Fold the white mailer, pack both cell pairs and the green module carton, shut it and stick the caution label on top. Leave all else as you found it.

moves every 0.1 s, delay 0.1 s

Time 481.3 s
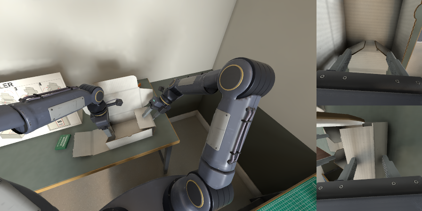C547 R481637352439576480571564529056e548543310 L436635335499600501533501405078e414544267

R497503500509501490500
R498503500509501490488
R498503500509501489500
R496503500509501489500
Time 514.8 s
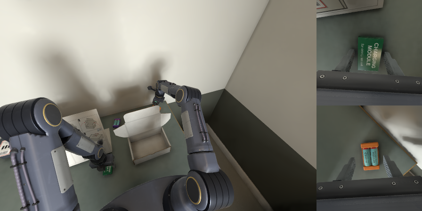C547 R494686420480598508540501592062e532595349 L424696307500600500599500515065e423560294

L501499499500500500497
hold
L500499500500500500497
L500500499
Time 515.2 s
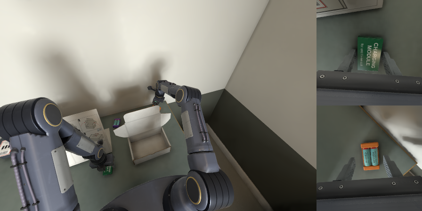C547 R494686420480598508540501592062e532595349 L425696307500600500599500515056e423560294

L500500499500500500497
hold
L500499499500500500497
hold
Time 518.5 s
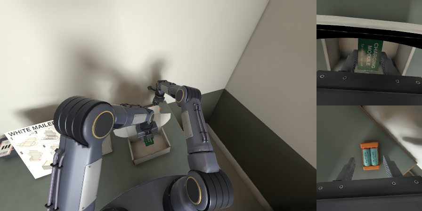C547 R493686420480598508540501592062e532595349 L483671339500600500594500535049e459555290

L499499498
hold
L500505499
L500517499
L500531499
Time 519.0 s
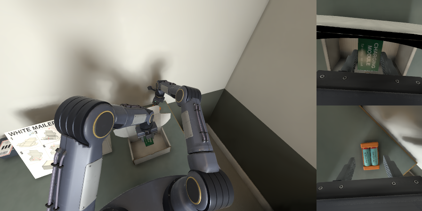C547 R493686420480598508540501592062e532595349 L483674339500600500594500535049e460557291

L499542499
L499542499
L499532499
L500522499
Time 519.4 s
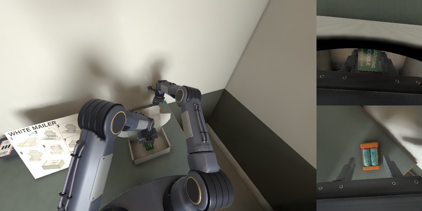C547 R493686420480598508540501592062e532595349 L483691339500600500594500535049e463567299

L499516498
L499510499500500500508
L499504499
L500500499
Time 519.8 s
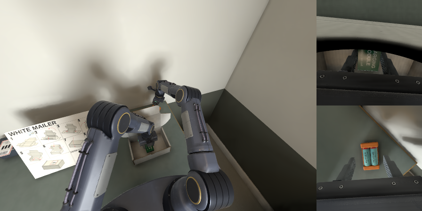C547 R493686420480598508540501592062e532595349 L483696339500600500594500535051e464570301

hold
hold
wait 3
R499510500
R499520501501499499500
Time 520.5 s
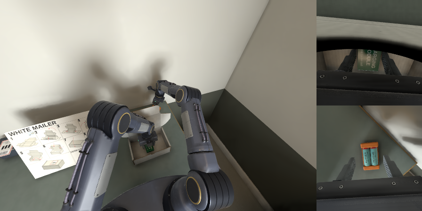C547 R493687420480598508540501592062e531596349 L483696339500600500594500535057e464570301

R499521500
R499513499
R500506499
hold
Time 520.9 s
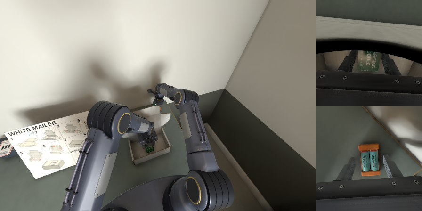C547 R493694420481598508539500592062e530601350 L483696339500600500594500535057e464570301

hold
R499499498500500500497
hold
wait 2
R500498499500500500497
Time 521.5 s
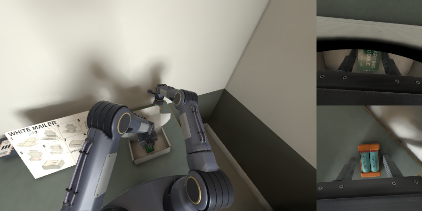C547 R493695420481598508539500592059e530601350 L483696339500600500594500535057e464570301

hold
R500499499500500500497
hold
R499499499500500500497
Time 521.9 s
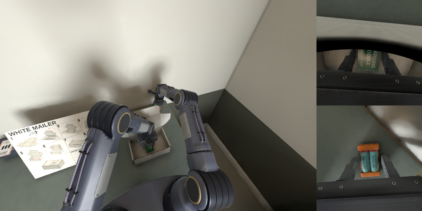C547 R493695420481598508539500592053e530601350 L483696339500600500594500535057e464570301

hold
R499499498500500500497
R500499498
R500499499501500500497
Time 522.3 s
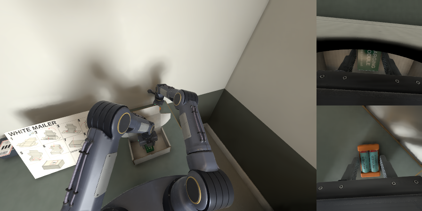C547 R493695420481598508539500592047e530601350 L483696339500600500594500535057e464570301

hold
R500498498500500500497
hold
hold
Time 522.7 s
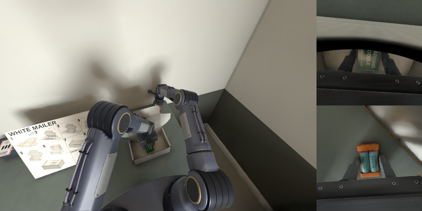C547 R493695420481598508539500592044e530601350 L483696339500600500594500535057e464570301

R499498499500500500497
hold
R499499499
hold
R501496498 L500496499
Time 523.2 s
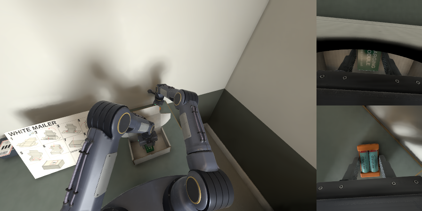C547 R493695420481598508539500592044e530601350 L483696339500600500594500535057e464570301

R507480494 L500480499
R516465489 L499462499
R529467480501504500500 L497453498
R539481473500509500500 L495454496
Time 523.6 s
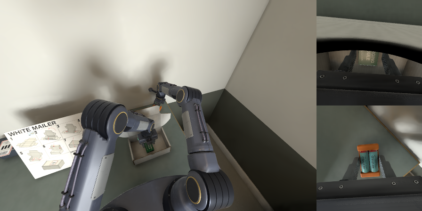C547 R498686417481598509539500592044e537588347 L483685339500600500594500535057e461561295

R544489470500512500500 L489456495
R545491470500512500500 L482458493
R545492470500512500500 L474462491
R544492470499512500500 L470466489
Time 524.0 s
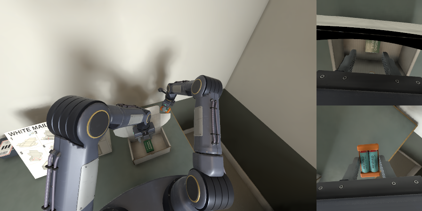C547 R517681405482598512554499584044e549573339 L477667337500600500594500535057e453550285

R543491466499513500500 L467468488
R538490461500513500500 L466469487
R528489455500512499500 L465469487500502500500
R518489452499512499500 L466470487500505501500
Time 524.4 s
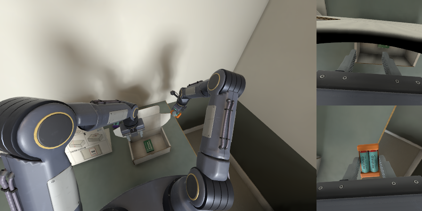C547 R532678393484598515568500574044e556564331 L465655333500600500594500535057e444544277

R505488450500512500500 L465470487499511501500
R495488448500513500500 L465470486498517501500
R480490453500512500500 L466471487498519502500
R468491459499512500500 L465471490498519502533
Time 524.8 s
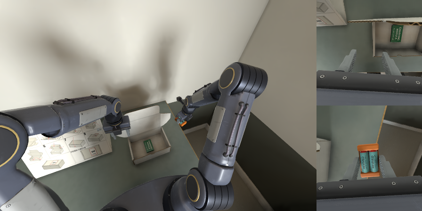C547 R535673370488598518582499558044e553549317 L448640327499600499599501516057e431538263

R458493466499512500500 L464474499497520502500
R454494472500512500500 L466481511497520502500
R451494475500512500500 L475494526498519502500
R451494476500511500500 L486506537498519502500
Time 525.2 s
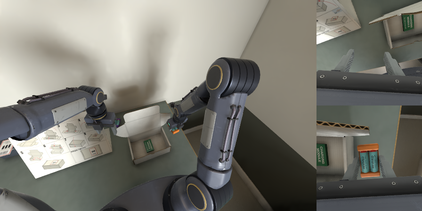C547 R520671357491598519590500544044e540544313 L435631328496600496599504490074e426538261

R451494475 L493513542498519502500
R455495476499502500500 L496516543498519501500
R471496484 L497517543499520501500
R489498494 L497516543499520501500
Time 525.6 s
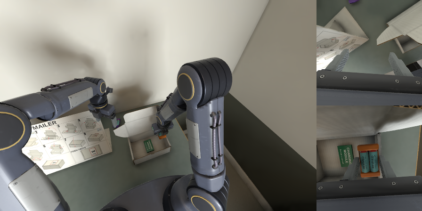C547 R498669346493598519594499535044e519542304 L431636348493600494591504460090e427548282

L498515543499520502500
L498516542499519502500
L497516543499519502500
L496516542499519501500
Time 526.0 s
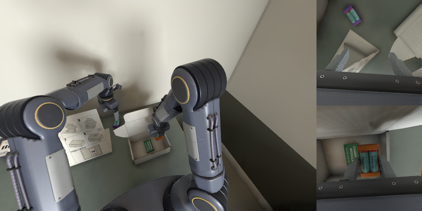C547 R497669346493598519594500535044e519541304 L430644366489599494576505435090e429562297

L497517542499520501500
L496519541499520502500
L494525536499519502500
L492531528499519502500
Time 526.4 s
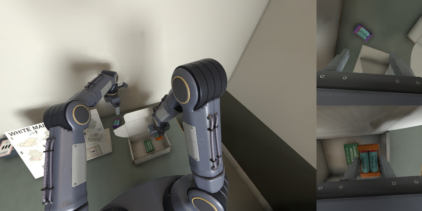C547 R497669346493598519594500535044e520541304 L428650382486599495557504418090e432577308

L490538514498520501500
L490541501499519501500
R500499498501500500500 L489543491499519502500
L489541486499519502500
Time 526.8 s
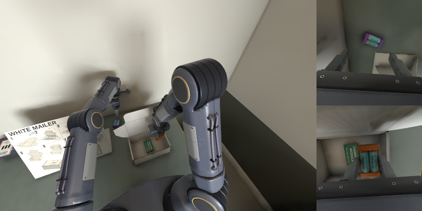C547 R497669346493598519594500535044e520541303 L424666389483598496531502405090e433593314

L489540485499519501500
L490539486499518501500
L494525490499512501500
hold
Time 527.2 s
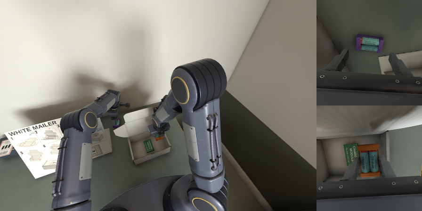C547 R497669346493598520594500535044e519541303 L420686383480598500501500400090e427593313

hold
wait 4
L501499499
hold
hold
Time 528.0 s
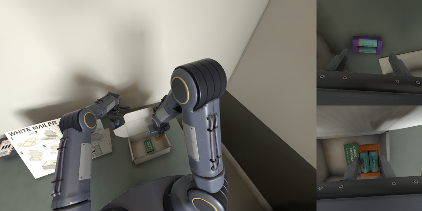C547 R497669346493598520594500535044e519541303 L420686383480598500499500400090e427593313

hold
R500511499
R500525500
R500538500
R500543499
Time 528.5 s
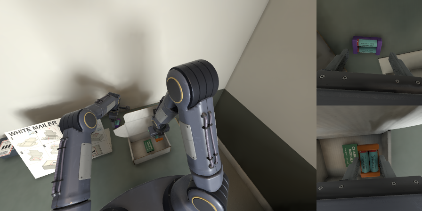C547 R497674346493598520594500535044e516544307 L420686383480598500499500400090e427593313

R501538498
R500526498
R500518499
R500513499500500500508
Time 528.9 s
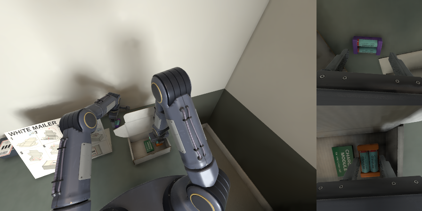C547 R497690346493598520594500535044e507556318 L420686383480598500499500400090e428593313

R500507499
hold
hold
hold
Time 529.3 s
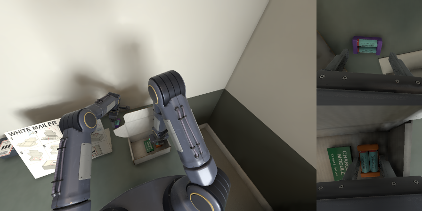C547 R497694346493598520594500535051e505559321 L420686383480598500499500400090e427593313

hold
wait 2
L501504502500498500500
L501509505500496500500
L501513503
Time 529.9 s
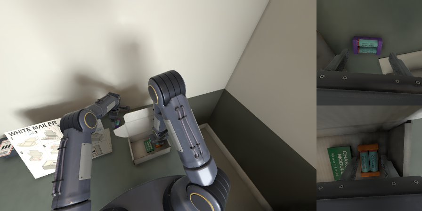C547 R497694346493598520594500535052e505559321 L420688384480598500501500400090e428596314

L500514500
L500513499
L500511499
L500506499
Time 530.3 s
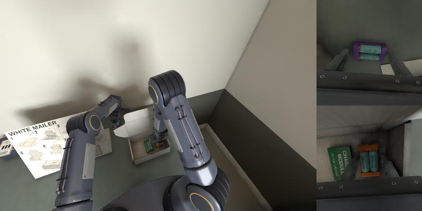C547 R497694346493598520594500535052e505559321 L420694385480598499503500400090e429600315

L500502499
hold
L501499499500500500497
hold
hold
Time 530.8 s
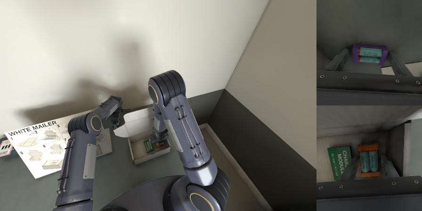C547 R497694346493598520594500535052e505559321 L420695385480598499503500400090e429601315

L500499498500500500497
L500499498500500500497
hold
L500499499500500500497
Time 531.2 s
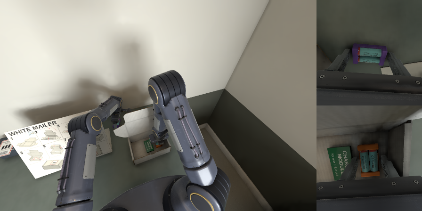C547 R497694346493598520594500535052e505559321 L420695384480598499503500400084e429601315

hold
L500500499500500500497
hold
L500499499501500500497
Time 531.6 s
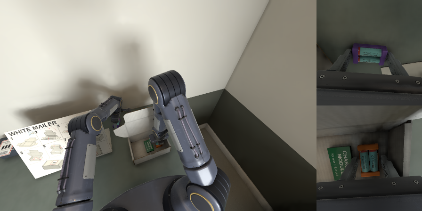C547 R497694346493598520594500535052e505559321 L420695385480598499503499400078e429601315

hold
L500499499500500500497
hold
L500499499500500500497
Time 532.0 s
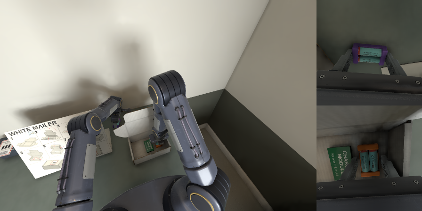C547 R497694346493598520594500535052e505559321 L420695385480598499503500400072e429601315

hold
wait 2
R499486499501490502500 L502476498
R498473499502480505500 L503453496
R499467499502475506500 L505441494500499500500
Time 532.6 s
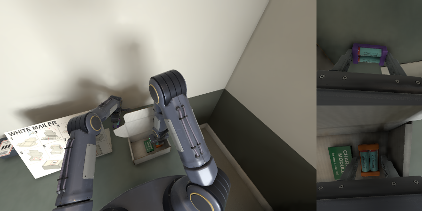C547 R497690345489597520590501544052e513554320 L420689384480598499503500400072e429593313

R499469498501475505500 L507444491500497500500
R499469498501475505500 L508445490500496500500
R502469497502476505500 L508445487500496500500
R506470496502476506500 L509449480500496500500
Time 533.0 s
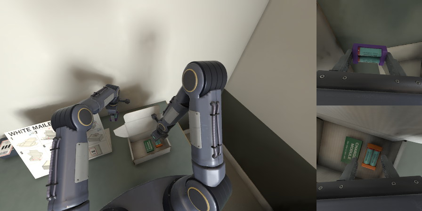C547 R496677345475596515567506574052e539548318 L423665381480598499507500400072e429577307

R508470495502475506500 L510452472500496500500
R511470495502475506500 L511459463499496500500
R512471494502476505497 L511466457499496500500
R515472493502475505500 L511471452500495500500
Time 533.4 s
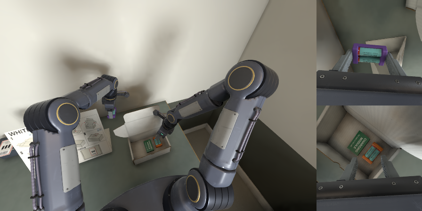C547 R500664343463593507536508593052e566549311 L427646368480598497513500401072e428559294

R515475492501475506500 L510475451500495500500
R517475494501475506500 L510475450499496500500
R518475495502475506497 L511475450499496500500
R518476500502476506500 L511476450500496500500
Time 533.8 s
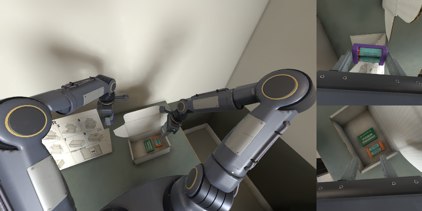C547 R507653341456590494500507600046e577550302 L432635348480598496519500402072e427545278

R518478505502476505497 L513478450500496500500
R516482512501480504500 L521491455499496500500
R514486519501486503497 L528507463499495500500
R512490525 L533525478499495500500
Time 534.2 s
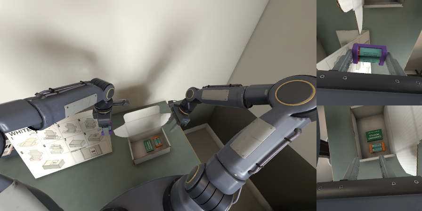C547 R514645344454587483471504596043e581552302 L438629330480598496525501403072e426539266

R509494528500498500497 L534537492500496499500
R506497528 L533543501500496499500
R506497529 L532544503500496500500
R506497529 L532544502500496500500
